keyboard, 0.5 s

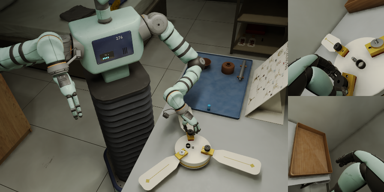R -283 602 636, 0 100 0, 37 0 -93, 81, tips 13 -10 103, 18 89 104, 3 90 105. L 126 1034 854, -1 100 -1, -85 0 53, 24, tips 13 -20 104, 18 -57 106, 4 -58 105. Base. Camera 1938, -6 67 74, 100 10 0

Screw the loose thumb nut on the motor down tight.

L> f1 e27 x19 thumb 2 -24 -7 index -1 15 -6 middle 0 5 -2
